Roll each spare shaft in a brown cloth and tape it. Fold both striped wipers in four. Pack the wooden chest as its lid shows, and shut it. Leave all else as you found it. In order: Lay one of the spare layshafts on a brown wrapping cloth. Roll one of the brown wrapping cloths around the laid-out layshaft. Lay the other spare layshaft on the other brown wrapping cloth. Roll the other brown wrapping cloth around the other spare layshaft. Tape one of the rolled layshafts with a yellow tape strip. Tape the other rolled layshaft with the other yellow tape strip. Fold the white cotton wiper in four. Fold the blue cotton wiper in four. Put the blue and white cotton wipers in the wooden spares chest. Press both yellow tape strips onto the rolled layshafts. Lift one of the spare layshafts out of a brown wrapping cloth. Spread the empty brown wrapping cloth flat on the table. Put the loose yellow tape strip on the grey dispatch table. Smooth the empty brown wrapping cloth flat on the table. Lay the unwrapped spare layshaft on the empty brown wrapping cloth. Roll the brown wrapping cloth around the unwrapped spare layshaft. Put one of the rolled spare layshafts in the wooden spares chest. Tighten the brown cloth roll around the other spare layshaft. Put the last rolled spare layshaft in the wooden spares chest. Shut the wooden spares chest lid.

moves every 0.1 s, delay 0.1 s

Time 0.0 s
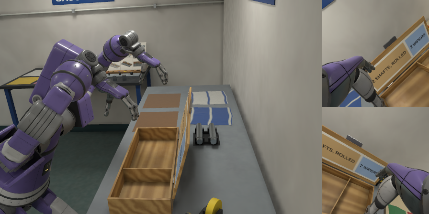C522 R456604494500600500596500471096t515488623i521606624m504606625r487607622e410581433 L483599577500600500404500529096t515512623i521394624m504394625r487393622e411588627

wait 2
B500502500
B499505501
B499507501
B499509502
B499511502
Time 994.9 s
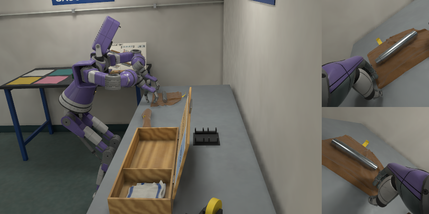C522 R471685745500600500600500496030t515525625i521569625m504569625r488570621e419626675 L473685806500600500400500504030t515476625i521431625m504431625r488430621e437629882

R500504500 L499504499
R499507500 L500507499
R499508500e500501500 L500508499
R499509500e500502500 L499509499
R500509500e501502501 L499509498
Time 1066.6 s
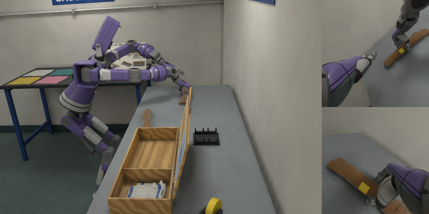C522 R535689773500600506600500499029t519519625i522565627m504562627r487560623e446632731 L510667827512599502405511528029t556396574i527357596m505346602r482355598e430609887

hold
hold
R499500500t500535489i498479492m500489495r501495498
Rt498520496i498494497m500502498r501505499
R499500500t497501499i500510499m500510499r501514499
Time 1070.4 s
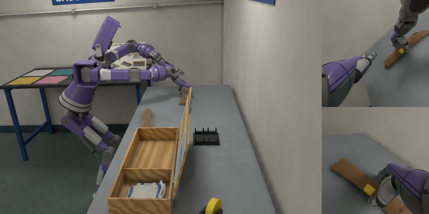C522 R534689776500600506600500499033t515522625i521571626m504569625r488570622e446632733 L510667827512599502405511528029t556396574i527357596m505346602r482355598e430609887

Rt500506500i500494500m500495500r500495500
Rt500507499i500493499m500494499r500495500
Rt500503499i500497499m500494499r500494500
Rm500493499r500494500
Rt500512498i500493499m500497499r500495499
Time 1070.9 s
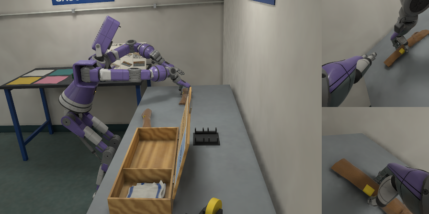C522 R534689776500600506600500499032t516520625i521569626m504566626r487564623e446632733 L510667827512599502405511528029t556396574i527357596m505346602r482355598e430609887

Rt501525494i500487497m501495498
Rt502536488i499481494m501492496
Rt503538487i499480493m501491496r501493498
hold
hold
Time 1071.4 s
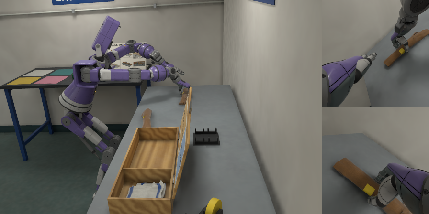C522 R534689776500600505600500499030t516522625i520568626m504566625r487564623e446632733 L510667827512599502405511528029t556396574i527357596m505346602r482355598e430609887

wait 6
R500498501
R500497501
R500494501
R500492501
R500489500
R499486500
R499485500
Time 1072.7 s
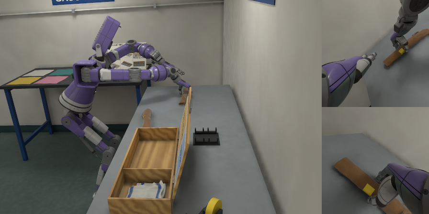C522 R534689776499600505600501499030t517522625i520568626m504566625r487563623e446632733 L510667827512599502405510528029t556396574i527357596m505346602r482355598e430609887

R499487500
R500485500
R500487500
hold
hold
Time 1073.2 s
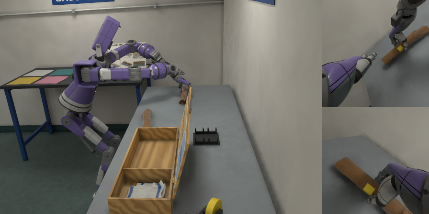C522 R534684776500600506600500499030t517522625i520568626m504566625r487563623e446629732 L510667827512599502405511528029t556396574i527357596m505346602r482355598e430609887

hold
hold
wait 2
R498494500
hold
hold
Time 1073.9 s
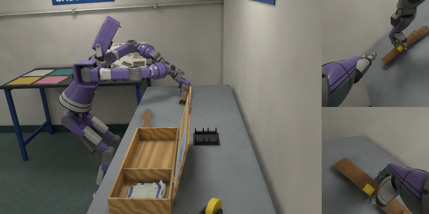C522 R534684776500600506600500499030t517522625i520568626m504566625r487563623e446629732 L510667827512599502405511528029t556396574i527357596m505346602r482355598e430609887

R499495500
hold
hold
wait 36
R498492499 L499499499
R497488498 L498500498500501500500
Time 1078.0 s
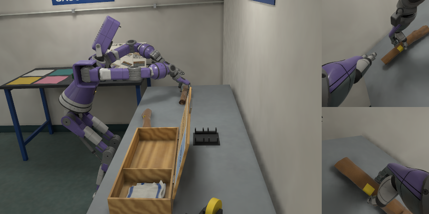C522 R534684776500600506600500499030t517522625i520568626m504566625r487563623e446629731 L510667827512599502405510528029t556396574i527357596m505346602r482355598e430609887

R496483496 L497500496500502501500
R495481493 L496500495500502501500
R491481489 L495500494499502501500
R488483486 L495501494499503501500
R486486483 L495500494499503501500
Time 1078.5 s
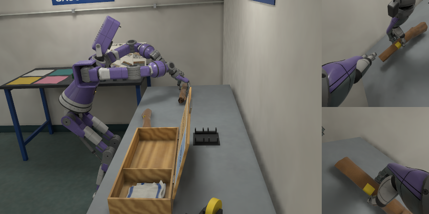C522 R531678772500600506600500499030t517522625i520568626m504566625r487563623e446626726 L509668825510599501405509531029t556396574i527357596m505346602r482355598e430609887

R486488482500499500500 L495500494499503501500
R485491481r500493497 L495501493499503501500
R485490482 L495501493499503500500
R485491482 L495501493499503500500
R485491482 L495500494499503501500
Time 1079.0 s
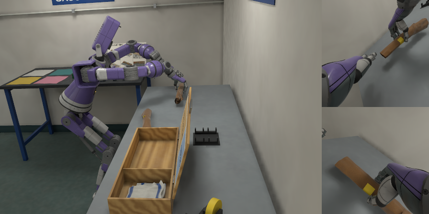C522 R524675762501600505600499500030t517522625i520568626m504566625r487563622e442622709 L507668821509600499407509537029t556396574i527357596m505346602r482355598e431610887

R485491482500499501500 L495500493499503501500
R485491482 L495500493499503501500
R485490482 L495501494499503501500
R484491482 L495500494499503501500
R484491482 L495500494499503501500
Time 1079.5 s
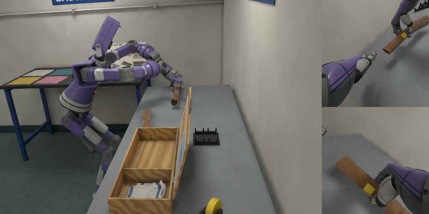C522 R518673753500600506600500501030t517522625i520568626m504566625r487563622e438621700 L505669817507600497409508541029t556396574i527357596m505346602r482355598e431610886

R484491482 L495500493499503501500e502497497
R485491482r501494498 L495501493500503501500
R485491482500499500500 L496501494500503501500
R484491483 L495501494499503501500
R484489483 L495500493499503501500
